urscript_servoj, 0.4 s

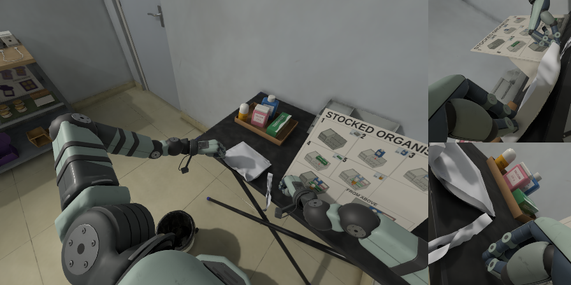R joints 76 35 92 118 44 47 -65, 488 -8 763, 21 12 -97, 82 51 25, 0, tips 13 38 102, 21 42 105, 5 41 105, -8 35 51. L joints 120 76 15 111 -31 -19 -111, 473 250 791, 49 -45 -75, -42 63 -65, 0, tips 13 -32 106, 20 -39 105, 4 -39 106, -8 -34 51. Torso joints 596. Base. Head 35 48. Camera 118 47 1327, 55 38 -75, 57 -82 0
servoj([1.3228, 0.6156, 1.6091, 2.0529, 0.7606, 0.8209, -1.1367]) # right
rq_move(255) # right
set_thumb([0.013, 0.038, 0.102]) # right
set_index([0.021, 0.042, 0.105]) # right
set_middle([0.005, 0.041, 0.105]) # right
set_ring([-0.008, 0.035, 0.051]) # right
servoj([2.0916, 1.3185, 0.2561, 1.9437, -0.5326, -0.3333, -1.9337]) # left
rq_move(255) # left
set_thumb([0.013, -0.032, 0.106]) # left
set_index([0.020, -0.039, 0.105]) # left
set_middle([0.004, -0.039, 0.106]) # left
set_ring([-0.008, -0.034, 0.051]) # left
set_torso([0.596])
set_base([0.000, 0.000, 0.0000])
set_head([0.6096, 0.8396])

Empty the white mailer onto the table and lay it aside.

set_thumb([0.012, 0.038, 0.102]) # right
set_index([0.020, 0.041, 0.105]) # right
set_middle([0.004, 0.041, 0.105]) # right
servoj([2.2603, 1.3185, 0.1994, 1.9932, -0.3904, -0.2963, -1.9727]) # left
set_thumb([0.014, -0.047, 0.100]) # left
set_index([0.018, -0.034, 0.102]) # left
set_middle([0.005, -0.033, 0.103]) # left
set_ring([-0.008, -0.035, 0.048]) # left
set_base([0.000, 0.000, -0.0003])
